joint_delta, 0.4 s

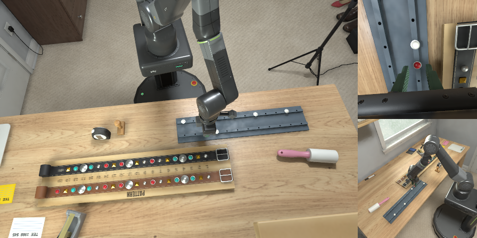R joints -20 50 93 0 37 -64, 528 98 55, 0 0 -100, 99 -12 0, 33. Torso joints 450. Base. Camera 870 -47 928, -43 5 -90, 21 98 -5

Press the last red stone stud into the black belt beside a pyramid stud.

R500519500500482499500 B500500500
